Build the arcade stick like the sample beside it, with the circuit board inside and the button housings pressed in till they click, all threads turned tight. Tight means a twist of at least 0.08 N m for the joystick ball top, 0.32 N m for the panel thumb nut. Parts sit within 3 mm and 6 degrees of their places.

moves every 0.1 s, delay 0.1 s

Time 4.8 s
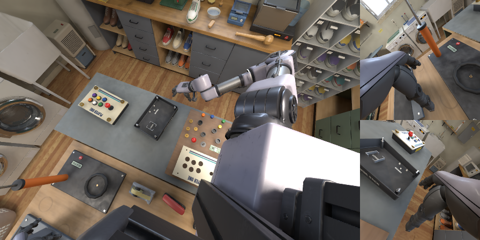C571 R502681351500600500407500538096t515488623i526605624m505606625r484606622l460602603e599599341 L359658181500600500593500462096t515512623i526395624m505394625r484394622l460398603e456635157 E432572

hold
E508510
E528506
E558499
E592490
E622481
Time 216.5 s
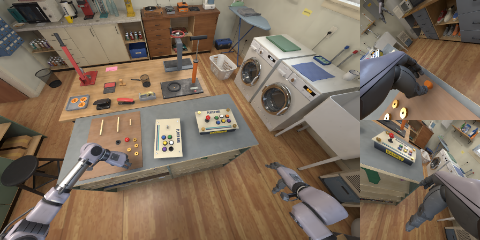C557 R615666271500600500520500598096t515488623i526605624m505606625r484606622l460602603e624606166 L413698291500600500402500520030t514476625i522431625m505431626r489460566l473462559e378630222 E511557

hold
L500509500
L500517500
L501519500
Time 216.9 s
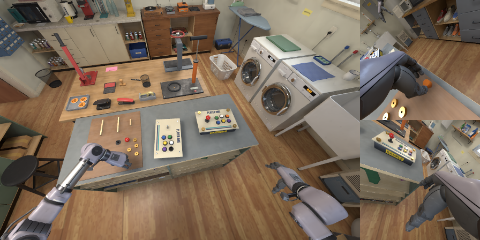C557 R616664272500600500519500598096t515488623i526605624m505606625r484606622l460602603e625604167 L413699292500600500402500519030t514476625i522431625m505431626r489460566l473462559e382631223 E511557

L500515500500501501500
L500510500
L500507500
hold
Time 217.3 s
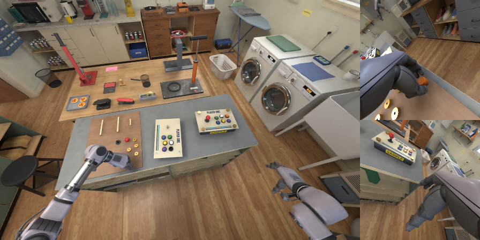C557 R615666271500600500520500598096t515488623i526605624m505606625r484606622l460602603e624606166 L413706291500600500402500520030t514476625i522431625m505431626r489460566l473462559e384636223 E511557

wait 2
L500500500
Lt501497500i500502500m500502500
L500500500500499500500t501494500i500505500m500506500
L500500500500498500500i499505500
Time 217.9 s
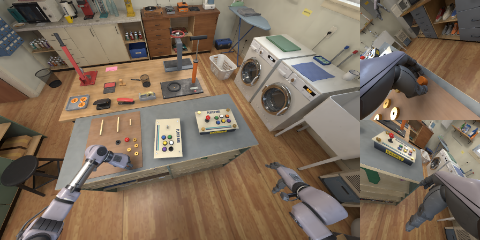C557 R615666271500600500520500598096t515488623i526605624m505606625r484606622l460602603e624606166 L412707291500600500402500520028t515474625i522432625m505432626r489460566l473462559e385636223 E511557

Lt500494500i499505500m500506500
L500500500500499500500t500495500i499506500m500506500
L500500500500498500500t500499500i500501500m500501500
L500500500t500492498i500503499m500503498
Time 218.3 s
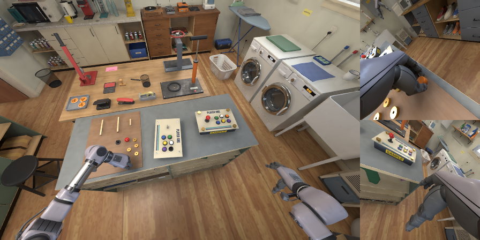C557 R615666271500600500520500598096t515488623i526605624m505606625r484606622l460602603e624606166 L412707291500600500402500518018t515471625i522437626m505438626r489460566l473462559e385636222 E511557

L500500500500499500500t501485495i500506498m500505497r500500497l500500498
L500500500500499500500t502481493i499509497m500508496
L500500500500498500500t502483494r500500497l500500497
Lt502483494i499510496m500510496r500500497
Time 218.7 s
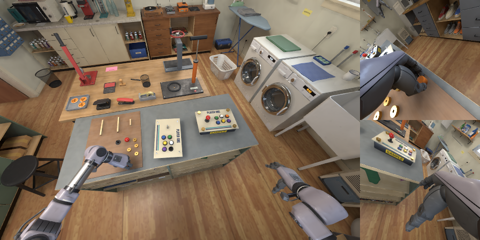C557 R615666271500600500520500598096t515488623i526605624m505606625r484606622l460602603e624606166 L412707291499600500401499516016t515468624i522437626m505437625r489460563l473462558e384636222 E511557

L500500500500498500500i499510497l500500498
L500499500r500500497l500500498
L500493500
L500486500m500509497r500499497l500499498
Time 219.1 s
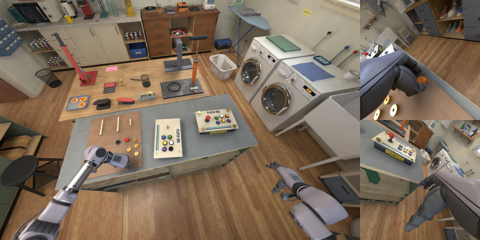C557 R615666271500600500520500598096t515488623i526605624m505606625r484606622l460602603e624606166 L412706291499600500401499514016t515469624i522437625m505438625r489460560l473462555e384635221 E511557

L500484500
L500485500r500499498l500499498
L501491500
Lr500499499l500499498
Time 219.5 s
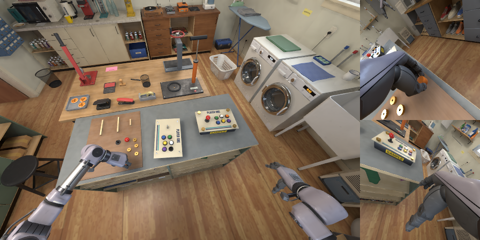C557 R615666271500600500520500598096t515488623i526605624m505606625r484606622l460602603e624606166 L412700291499600500401499514016t515469624i522437625m505438626r488459557l473461553e379631221 E511557

L500500500
hold
Lm500509496r500499499l500499499
hold
B498497500
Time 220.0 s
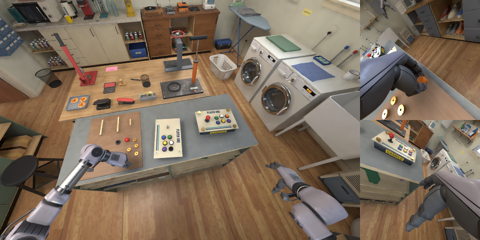C557 R615666271500600500520500598096t515488623i526605624m505606625r484606622l460602603e624606166 L412700291499600500401499514016t515469624i522437625m505438626r488458556l472460551e379631221 E511557

B491487500
B482474500
B473462500
B468455500
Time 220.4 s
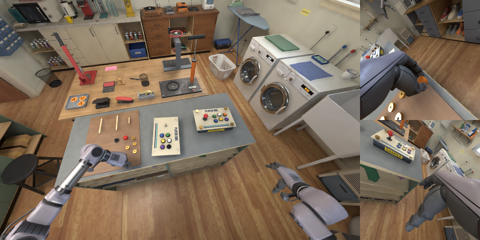C558 R617668267500600500521500598096t515488623i526605624m505606625r484606622l460602603e623608164 L415702290499600500401499515016t515469624i522437625m505438625r488457556l472460551e379633221 E511557

B467454499
B470457499
B474463500
B483475500
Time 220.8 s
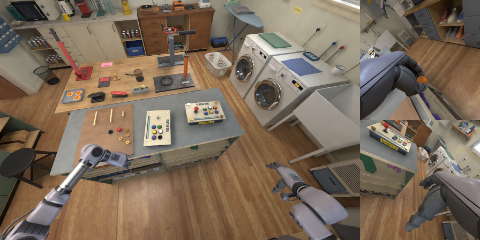C558 R612663267500600500520500598096t515488623i526605624m505606625r484606622l460602603e618603164 L410696289500600500401500514016t515469624i522437625m505438625r488457556l472460551e373627221 E511557

B492489500
hold
hold
hold
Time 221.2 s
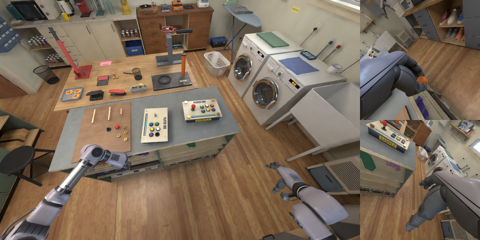C557 R614668268500600500521500598096t515488623i526605624m505606625r484606622l460602603e621608163 L411701291499600500401499515016t515469624i522437625m505438625r488457556l472460551e377633221 E511557

hold
hold
L506496507
L514493516
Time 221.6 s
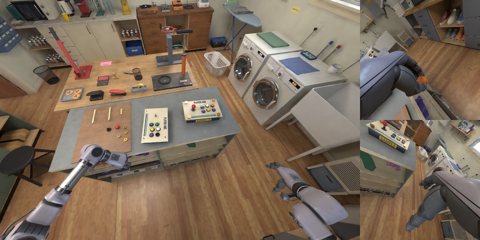C557 R614668267500600500521500598096t515488623i526605624m505606625r484606622l460602603e621608163 L411701291499600500401499515016t515469624i522437625m505438625r488457556l472460551e377633221 E511557

L523492526500499500500
L528492532
L532492537
L534492539500499500500
